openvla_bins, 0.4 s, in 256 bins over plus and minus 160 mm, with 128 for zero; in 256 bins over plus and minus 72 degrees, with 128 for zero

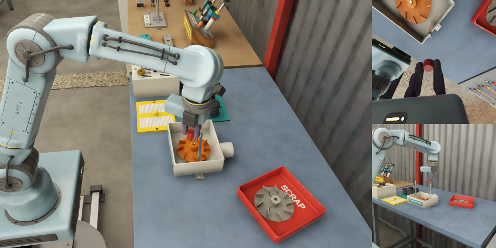R 22 23 740, -4 73 68, 89 33 -31, 21. Base. Camera 715, 3 -73 -68

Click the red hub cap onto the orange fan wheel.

139 99 188 128 119 120 0 128 128 128
